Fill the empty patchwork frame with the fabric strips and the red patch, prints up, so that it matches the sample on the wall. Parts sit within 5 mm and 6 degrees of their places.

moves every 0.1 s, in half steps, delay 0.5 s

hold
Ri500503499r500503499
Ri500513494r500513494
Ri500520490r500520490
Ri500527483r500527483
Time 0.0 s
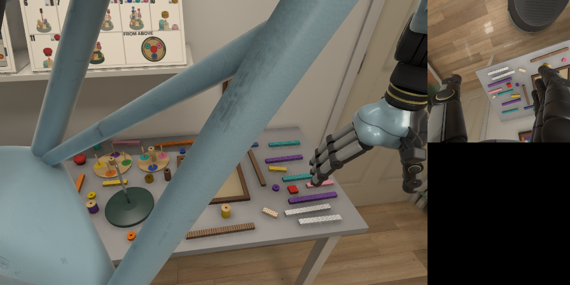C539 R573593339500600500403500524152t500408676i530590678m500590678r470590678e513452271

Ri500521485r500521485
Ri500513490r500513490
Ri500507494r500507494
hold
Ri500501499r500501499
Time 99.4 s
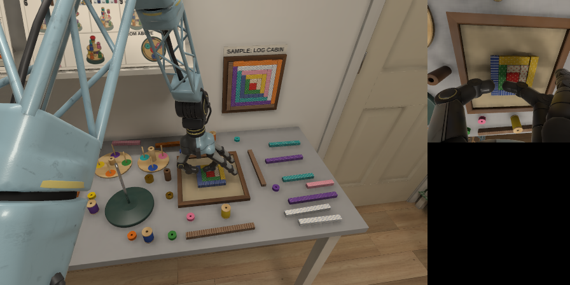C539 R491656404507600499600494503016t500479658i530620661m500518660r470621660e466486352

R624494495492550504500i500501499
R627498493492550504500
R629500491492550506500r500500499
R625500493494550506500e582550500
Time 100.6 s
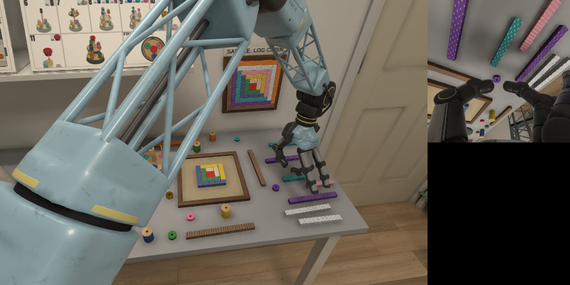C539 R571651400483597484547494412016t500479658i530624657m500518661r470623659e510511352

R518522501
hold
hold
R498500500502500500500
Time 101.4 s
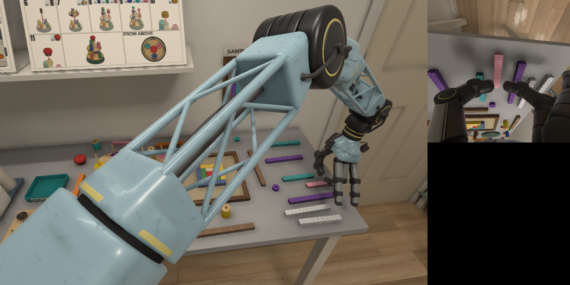C539 R592659398474596489519494402016t500479658i530624657m500518661r470623658e529532348

R502532500
R500528500
R500520500
R500510500
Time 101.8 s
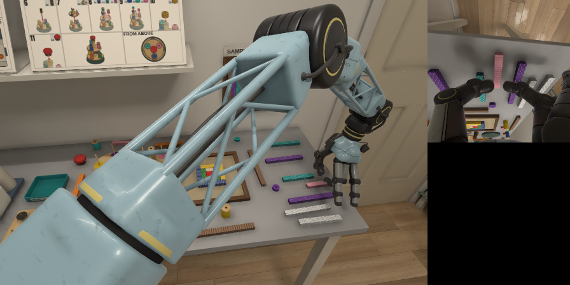C539 R592661398474596490519495402016t500479658i530624657m500518661r470623658e530533348

hold
hold
R500500500
hold
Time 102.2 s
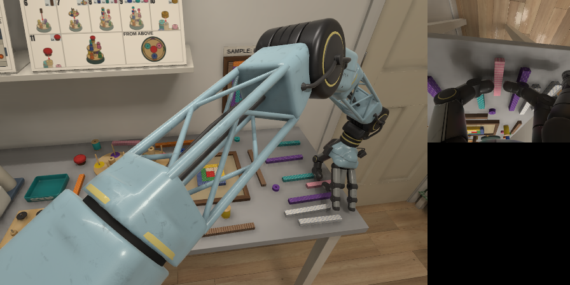C539 R592666398474596490519495402016t500479658i530624657m500518661r470623658e531537348

Rt500502500m500498500r500502498
Rt500505500m500494500
hold
Rt500501500m500498499r500502498
Rt500501498i500499501m500496497r500501499
Rt500502498i500497503m500495496r500499501
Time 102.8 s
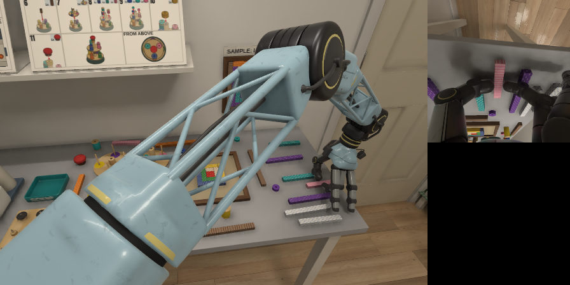C539 R592666398474596490519495402014t500480658i530624657m500517661r470623659e531537348

Rt500503498i500496504r500497502
Ri500494505m500495498r500497503
Ri500492506m500494498r500496503
Rt500504498i500492506m500493497r500493505
Rt500505498i500492506r500493505
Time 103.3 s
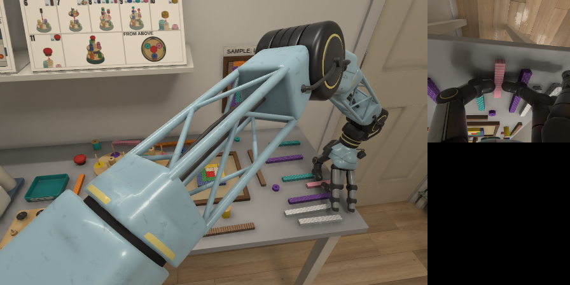C539 R592666398474596490519495402010t500481658i530624657m500515660r470622660e531537348

R498498500t500504498i500492505m500494497r500492505
R496482500498502500500t500502499i500492505m500497499r500492505
R486462503i500495503r500495503
R457446512498500498500i500500501r500499501
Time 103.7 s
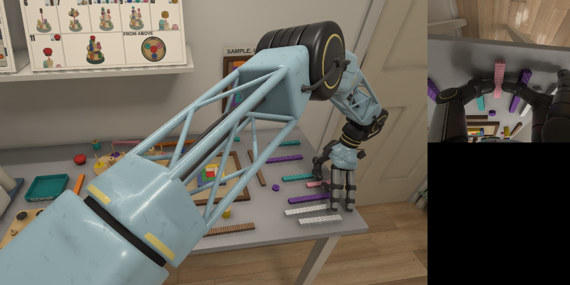C539 R592666398474596490519495402010t500481658i530615664m500515660r470616664e531537348

R427444518498500498500i500503499r500502499
R401454525
R388468526i500502498r500502498
R382480528496500502500i500503498r500502498
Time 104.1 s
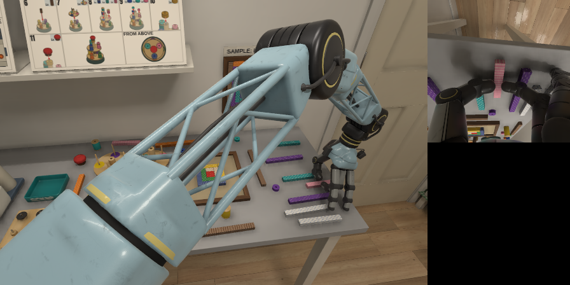C539 R591663398474596489518494402010t500481658i530606670m500515660r470607670e529534348

R380484530i500502498m500498499r500503498
R380490530t500501499i500502498r500503498
R380494528498502500500i500502498r500503498
R382498528
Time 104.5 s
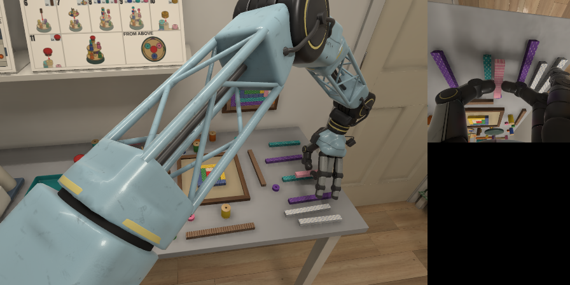C539 R571653403475596489518493402010t500481658i530609669m500515660r470608669e515518352

R382498528496500500500i500502499r500502499
R382500528i500502499r500502499
R382502528
R384506528498500500500
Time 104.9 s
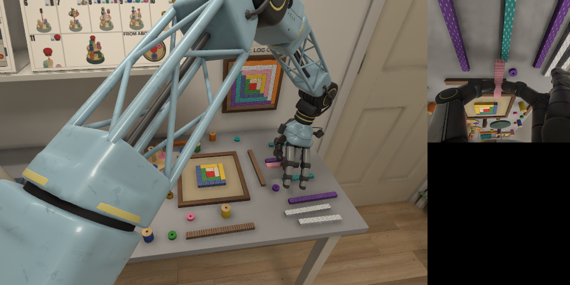C539 R549651408475596488517492402010t500481658i530611667m500515660r470611667e500509356

R384512526496502500500
R388518528
R401524525498500502500
R429530516
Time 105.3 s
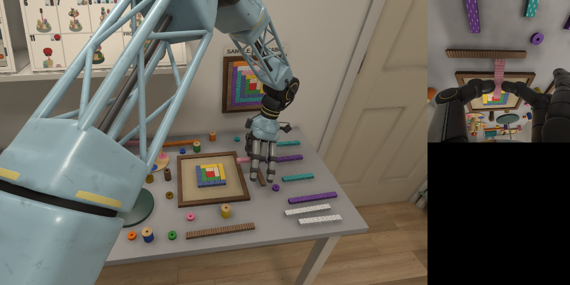C539 R520651416475596486517490402010t500481658i530614665m500515660r470614665e485505359

R460532508
R484518503
R498506502500500500500
hold
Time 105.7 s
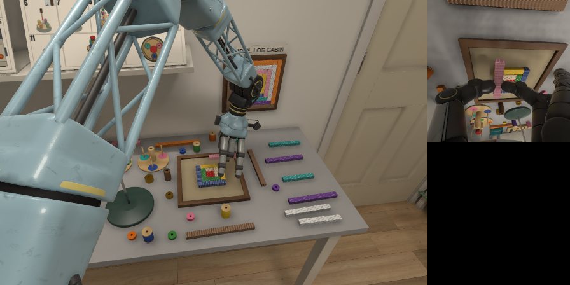C539 R499654421476596484516488402010t500481658i530614665m500515660r470614665e471506363

R500500500
hold
R500504500504502498500
R500512500506502494500
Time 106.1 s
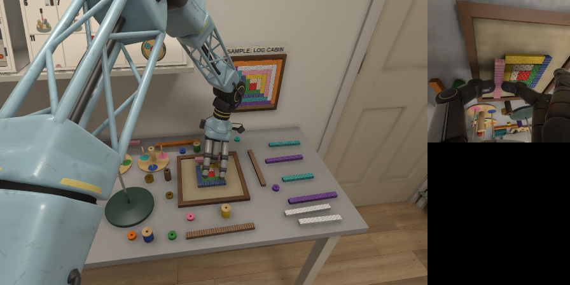C539 R491659422475595484516488402010t500481658i530614665m500515660r470614665e469508364

R500516498
R500518498502500498500
R500516498
R500510496
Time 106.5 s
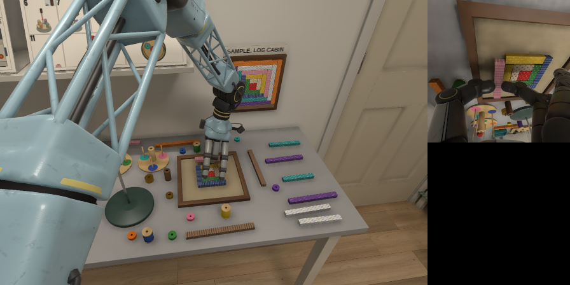C539 R491659423476596485516488402010t500481658i530614665m500515660r470614665e469508364

R500502496
R500500496
R500500496
hold
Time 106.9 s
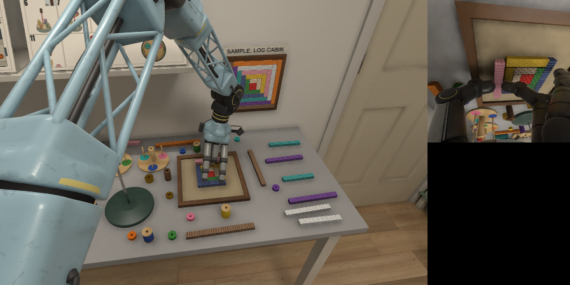C539 R491663422477597487515490402010t500481658i530614665m500515660r470614665e468509365

R500500498
hold
hold
hold
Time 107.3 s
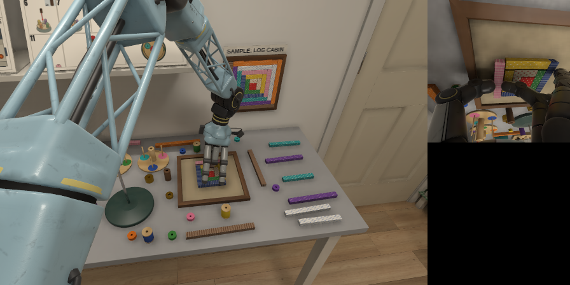C539 R491664421478597487515490402010t500481658i530614665m500515660r470614665e468509365

Rt500501500m500499500
R500502500t500501500m500499500
Rt500499500m500501500
R500496498
R502480496500496500500t500498500m500502500
R507462490502490498500t500498500i500503498m500504500r500503498
R519454479502474496500i500506496m500503500r500506496
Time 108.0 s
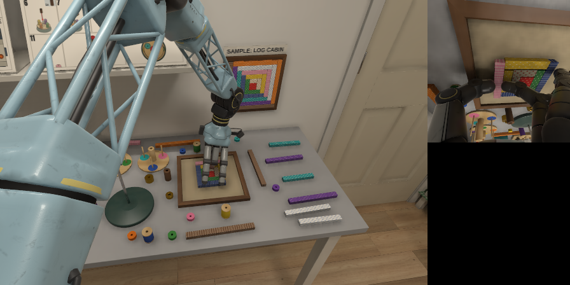C539 R491664421478597487515490402010t500481658i530614665m500515660r470614665e468509365

R532456466500458494500i500507494r500507494
R539466454500446494500i500506495r500505495
R537476452502440492500r500505496
R527484451504436492500i500503498r500503497e501458476
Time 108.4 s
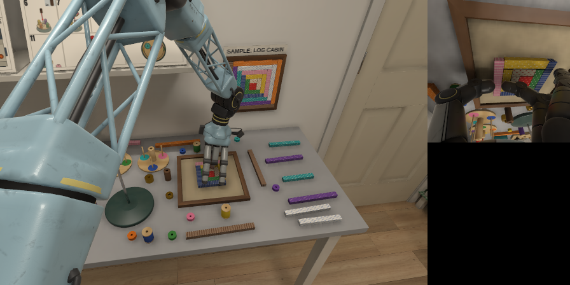C539 R491661421478597487517490402013t500480658i530615665m500516660r470615665e468506363

R515490453504436492500r500503497e497458476
R504492456506436492500r500505496e489460473
R494494460506436492500i500502498r500508492e485460473
R480496461506436494500r500508493
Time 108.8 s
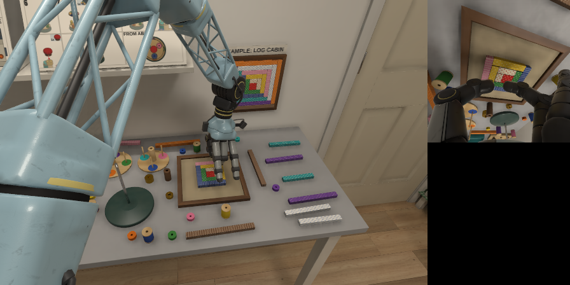C539 R499652411489598483553491416016t500479658i530624658m500519660r470619662e468497358

R470498464508436494500r500505496
R458500468508438496500
R448500469508438498500r500501499
R443500473508440498500
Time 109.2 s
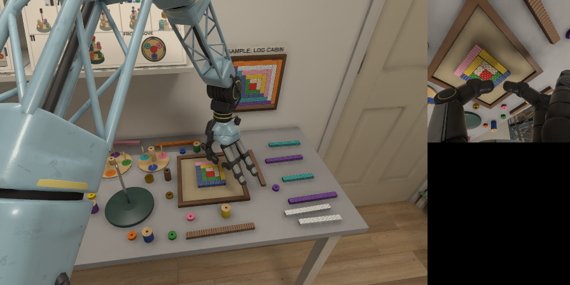C539 R501650402502599485586491450016t500479658i530623659m500519660r470621661e467488352

R443500477508446498500
R455502484506458500500
R471504488504472502500
R486502493502486502500
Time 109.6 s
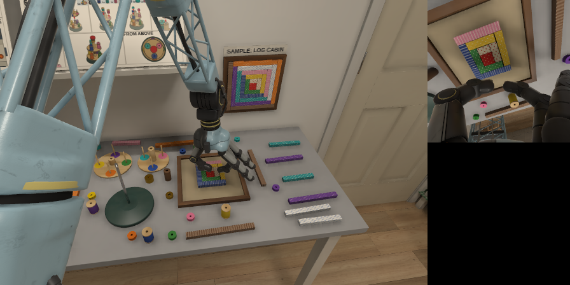C539 R494650396509599493599490489016t500479658i530623659m500519660r470625657e464480347

hold
hold
hold
hold
